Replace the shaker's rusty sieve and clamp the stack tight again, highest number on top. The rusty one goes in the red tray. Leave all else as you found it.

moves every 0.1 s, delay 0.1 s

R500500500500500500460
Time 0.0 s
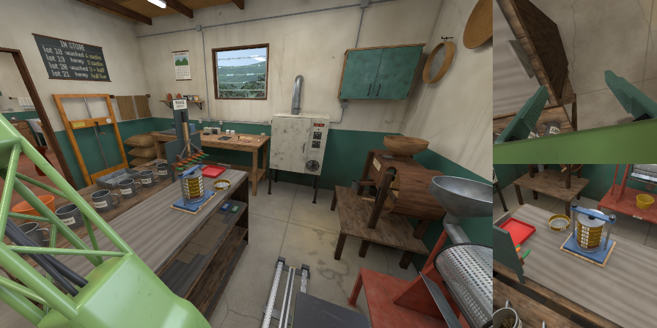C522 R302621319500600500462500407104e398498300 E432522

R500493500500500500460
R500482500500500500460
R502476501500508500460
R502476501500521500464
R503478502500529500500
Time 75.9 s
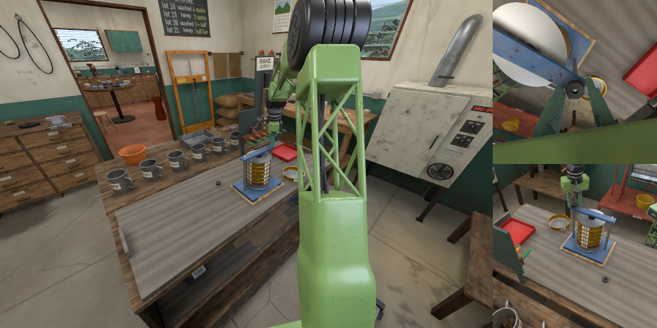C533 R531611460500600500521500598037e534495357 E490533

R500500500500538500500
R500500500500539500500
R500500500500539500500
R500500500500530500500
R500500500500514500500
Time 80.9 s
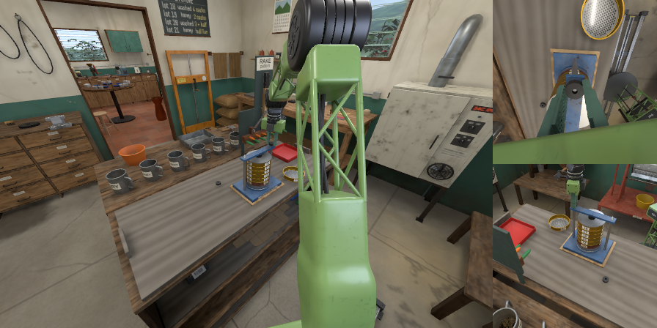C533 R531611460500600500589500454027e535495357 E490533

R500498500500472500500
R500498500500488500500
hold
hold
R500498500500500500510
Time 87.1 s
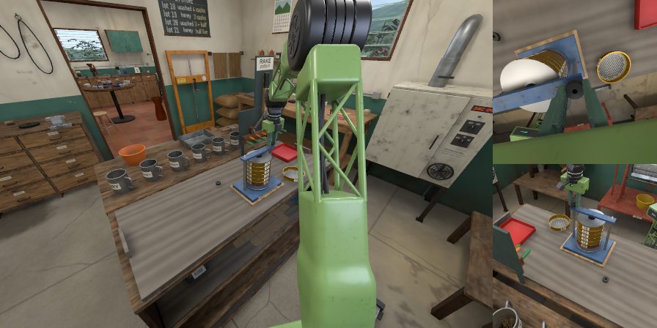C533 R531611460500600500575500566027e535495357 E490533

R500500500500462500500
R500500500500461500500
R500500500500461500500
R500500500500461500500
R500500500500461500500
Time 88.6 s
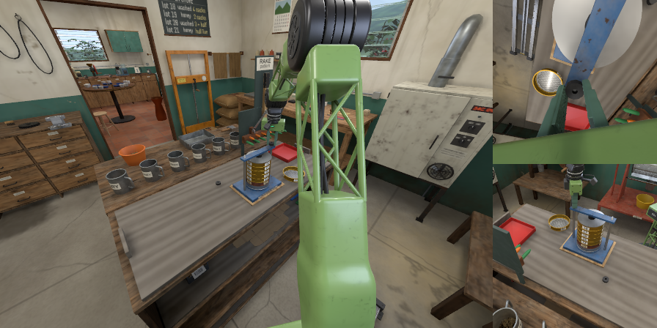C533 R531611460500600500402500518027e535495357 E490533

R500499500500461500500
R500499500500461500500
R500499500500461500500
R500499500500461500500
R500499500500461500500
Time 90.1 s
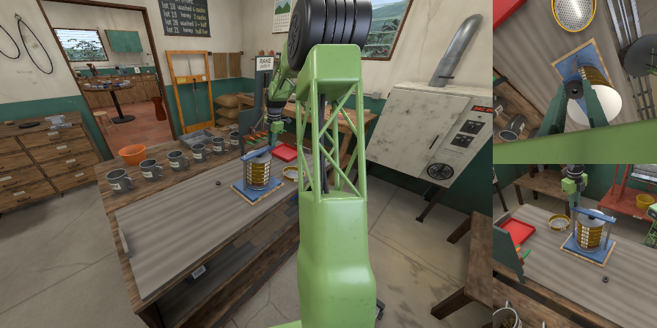C533 R531611460500600500549500413027e535495357 E490533

R500498500500461500500
R500498500500461500500
R500498500500461500500
R500498500500462500500
R500498500500475500500
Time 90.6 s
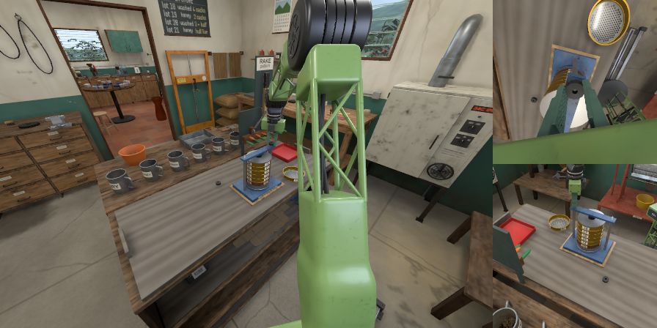C533 R531611460500600500596500470027e535495357 E490533

R500498500500491500500
R500498500500498500500
hold
R500498500500500500510
hold
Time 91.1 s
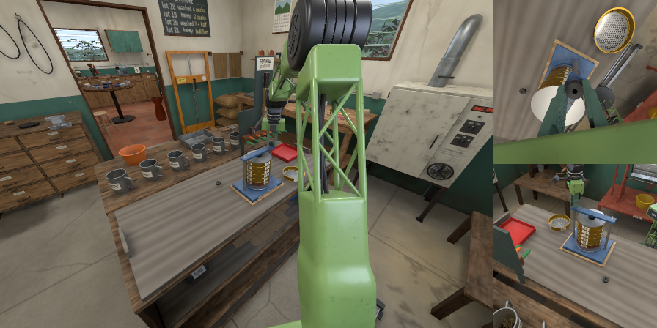C533 R531611460500600500599500486027e535495357 E490533

hold
hold
R500501500500501500500
R500500499500514500500
R500500500500530500500
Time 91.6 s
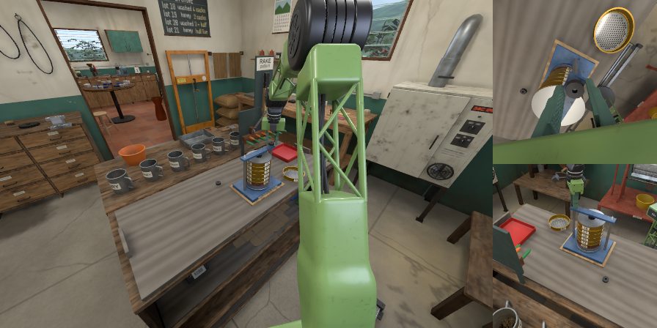C533 R531610460500600500598500482037e535495357 E490533

R500500500500537500500
R500501500500538500500
R500500500500539500500
R500500500500539500500
R500500500500539500500
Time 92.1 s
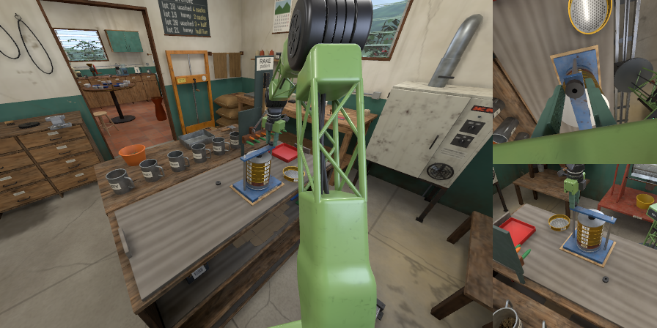C533 R531610460500600500562500422037e535495357 E490533

R500500500500539500500
R500500500500539500500
R500500500500539500500
R500500500500539500500
R500501500500539500500
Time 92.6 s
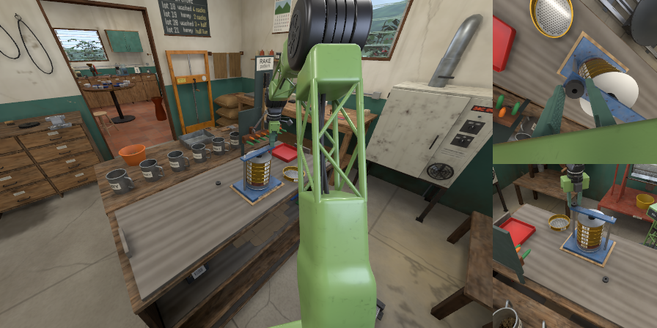C533 R531610460500600500484500401037e535495357 E490533

R500501500500539500500
R500500500500539500500
R500500500500539500500
R500500500500539500500
R500500500500539501500
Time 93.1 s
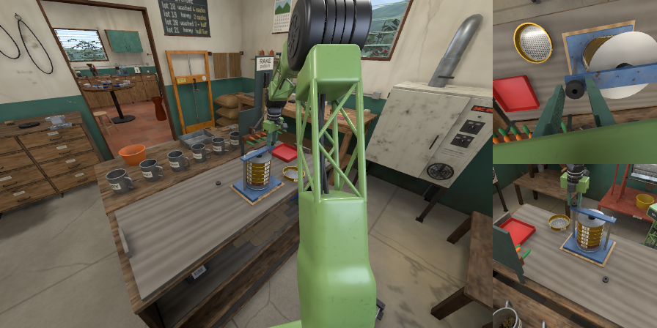C533 R531611460501600500421501439037e534495357 E490533

R500500500500538501500
R500500500500538500500
R499500500500539500500
R500500500500539500500
R500500500500539500500
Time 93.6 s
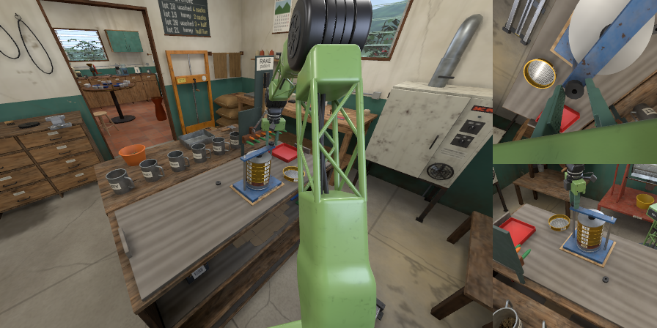C533 R531611460500600500400500510037e535495357 E490533

R500500500500539500500
R500500499500539500500
R500500500500539500500
R500500500500538500500
R500501500500525500500
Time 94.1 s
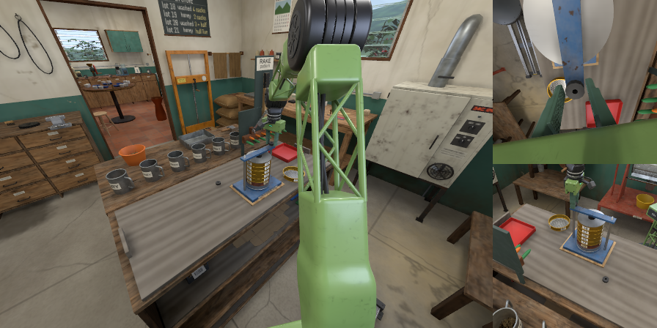C533 R531611460500600500429500570037e535495357 E490533

R500500500500509500500
R500500500500502500500
R500500500
R500500500500500500463
hold
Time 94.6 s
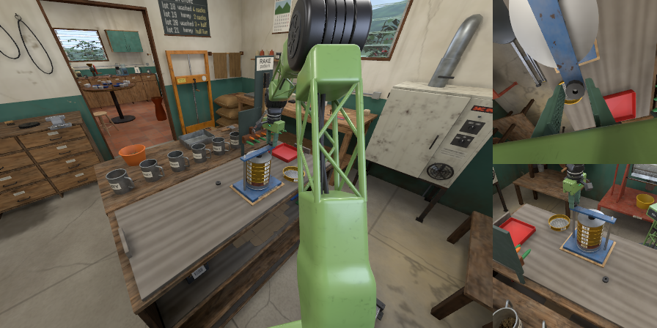C533 R531611460500600500441500581034e535495357 E490533

hold
hold
hold
hold
R500500500500498500500
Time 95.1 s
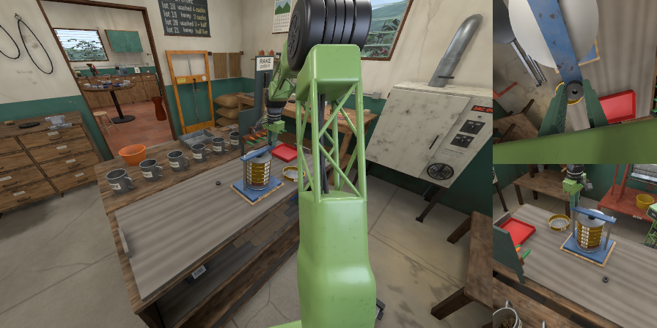C533 R531611460500600500441500580027e535495357 E490533

R500499500500485500500
R500499500500470500500
R500499500500462500500
R500499500500460500500
R500499500500459500500
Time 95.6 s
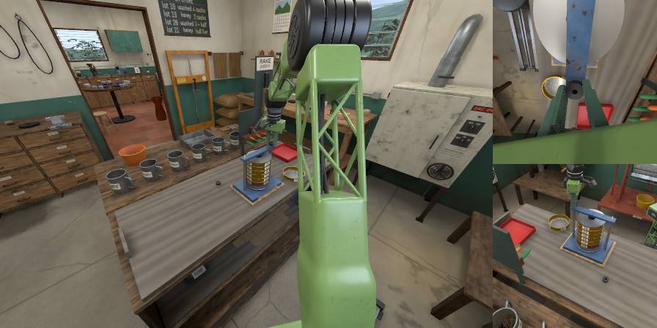C533 R531611460500600500411500545027e535495357 E490533

R500499500500459500500
R500499500500460500500
R500499500500460500500
R500499500500460500500
R500499500500460500500
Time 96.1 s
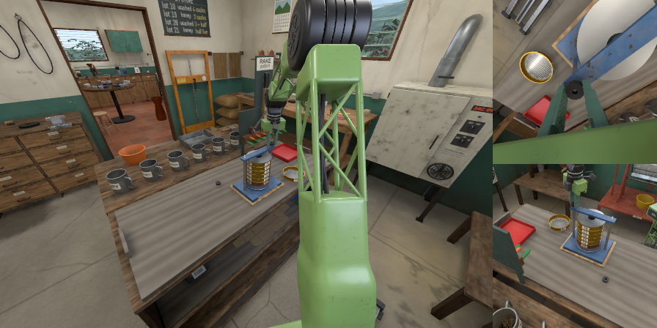C533 R531611460500600500405500469027e535495357 E490533

R500498500500459500500
R500498500500459500500
R500498500500460500500
R499498500500460500500
R499498500500460500500
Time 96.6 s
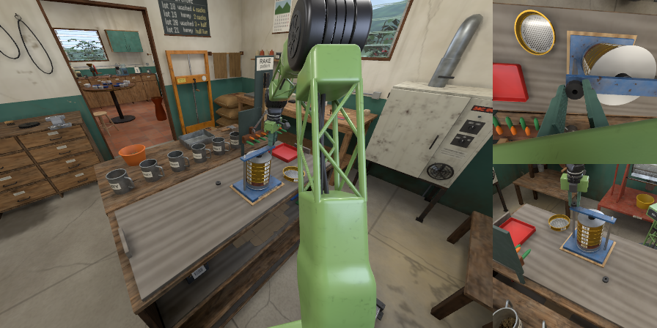C533 R531611460500600500454500411027e535495357 E490533

R500498500500459500500
R500498500500459500500
R500498500500460500500
R499498500500460500500
R499498499500460500500
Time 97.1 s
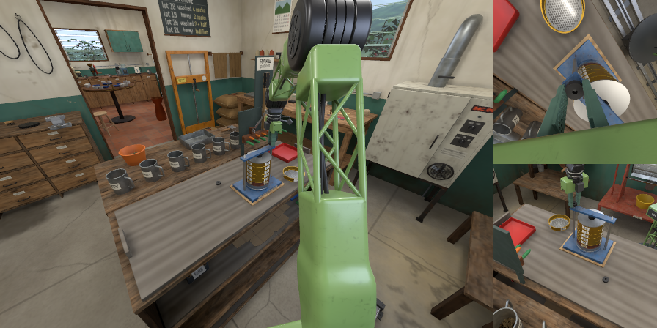C533 R531611460500600500538500407027e535495357 E490533

R500497499500462500500
R500499500500477500500
R500501500500493500500
R500501500500499500500
hold
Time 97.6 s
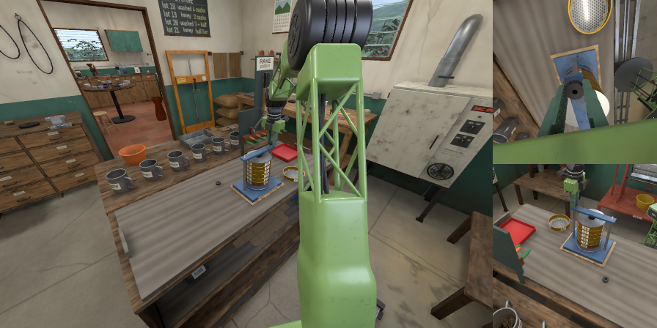C533 R531610460500600500568500427027e535495357 E490533

R500498500
R500492500
R498485500
R490480501
R480480502
R466487503
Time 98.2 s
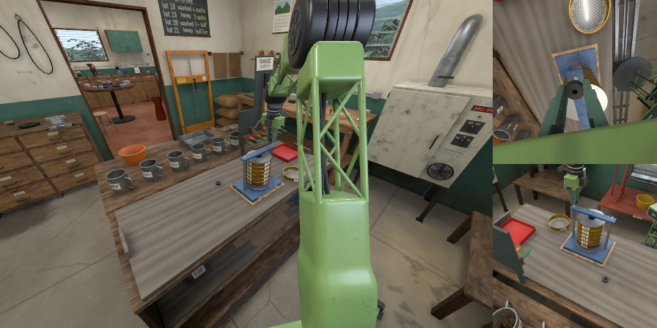C533 R528603460500600500568500427027e533494354 E490533

R455497505
R450511506
R453523505
R457531504
R459535504500501500500
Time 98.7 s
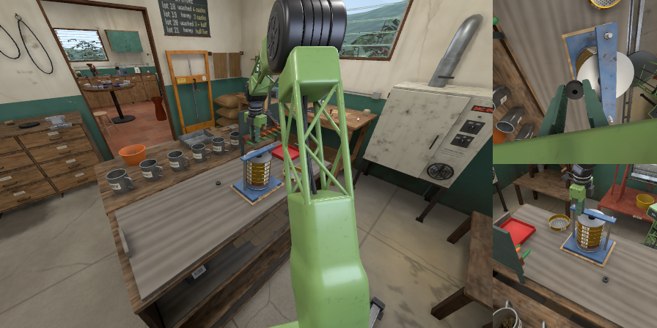C533 R506606463500600500568500427027e523497358 E490533

R461537505
R462537504
R462537504
R462537504
R462537504
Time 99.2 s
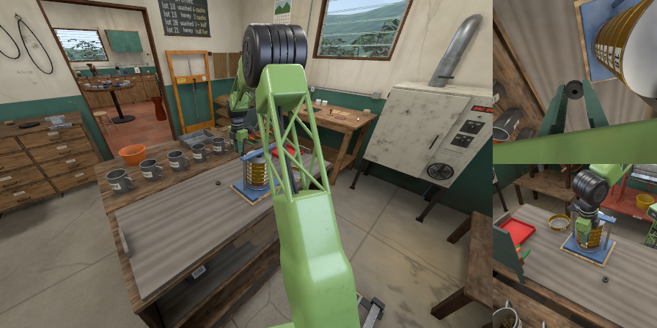C533 R484626466501600500567499426027e510506368 E490533

R462537504
R462538505500501501500
R464539504
R468541504
R471542503
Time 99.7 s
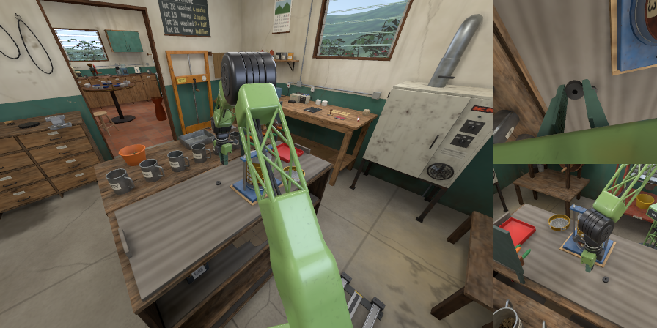C533 R461650468500600500567500425027e493522381 E490533

R479540503
R488534501
R495525500
R499516500
R501508500
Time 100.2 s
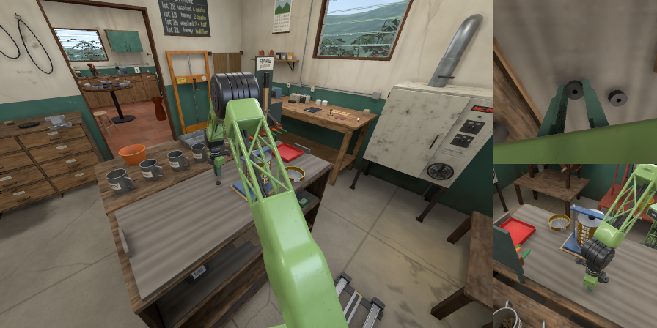C533 R453668469500600500567500425027e487531388 E490533

hold
hold
R500502500500500500513
hold
hold
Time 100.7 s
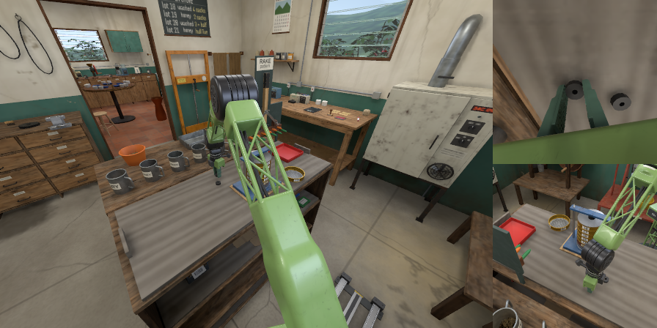C533 R453669469500600500567500425029e487531388 E490533

hold
hold
hold
R500495501
R500486501
R503474499
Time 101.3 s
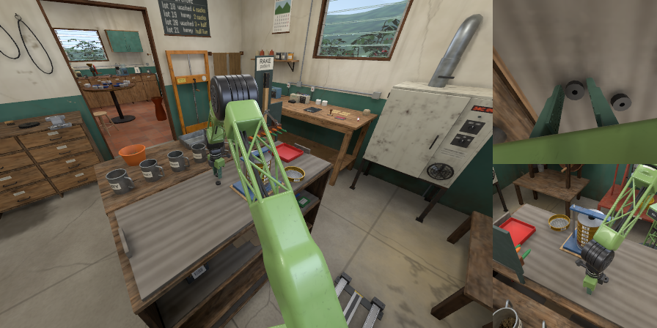C533 R453669469500600500567500425040e487531387 E490533

R506464497
R512459495
R520456492
R526455490500501499500
R529456488
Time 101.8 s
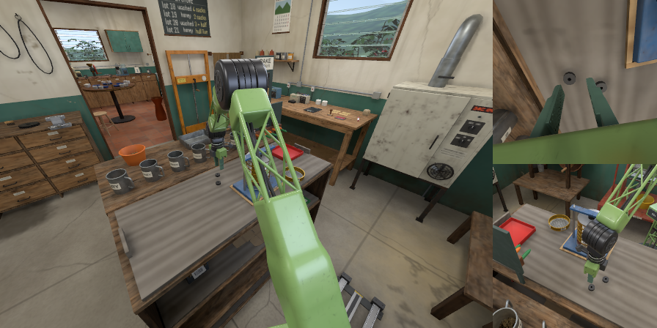C533 R458649467500600500567500426040e493520379 E490533

R531458487
R532458487
R532458488
R532458488
R532458487499501500500
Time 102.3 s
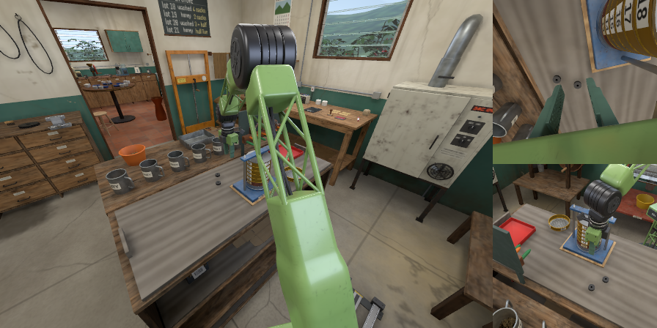C533 R476625460500600501566500425040e506504364 E490533

R532459486
R535463486
R539467485
R542477483
R545491482500501500500
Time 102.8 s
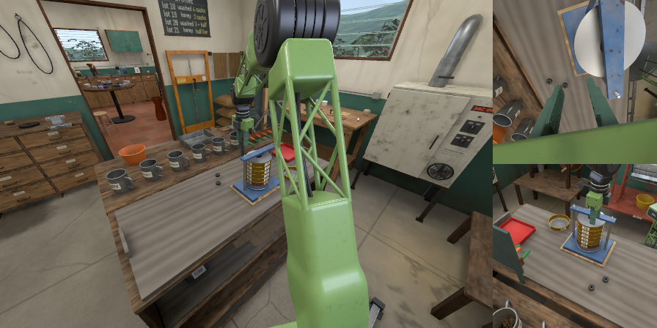C533 R495603452500600500565500424040e518492350 E490533

R540503485
R528512490
R514513495
R506506498
hold
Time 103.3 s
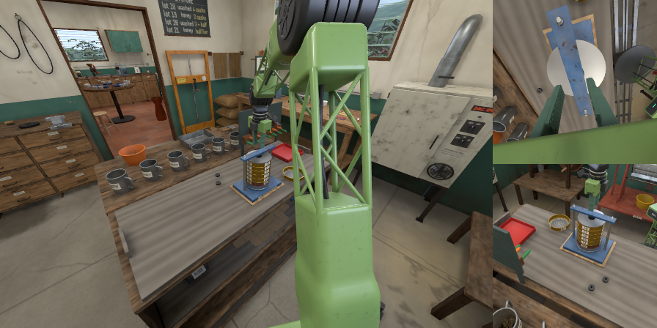C533 R513605445500600500565500424040e527488343 E490533

hold
hold
hold
R500509501
R500518501
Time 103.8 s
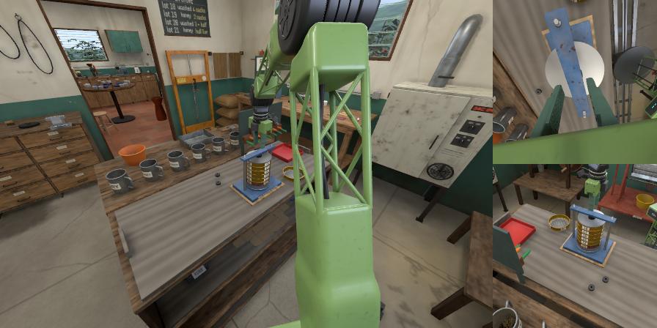C533 R513605445500600500565500424040e527488344 E490533

R500521501
R500518500
R500512500
R500506500
R500502500
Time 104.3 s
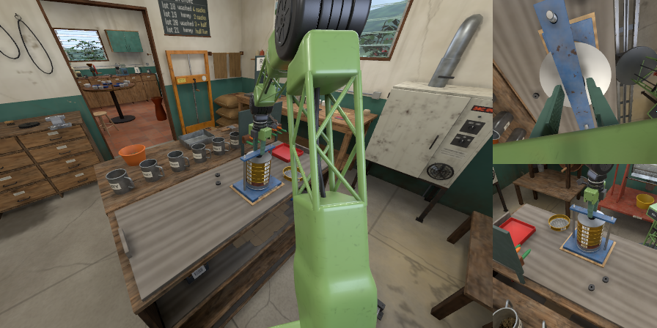C533 R513614445500600500565500424040e527490347 E490533

hold
R500500500500500500460
hold
hold
hold
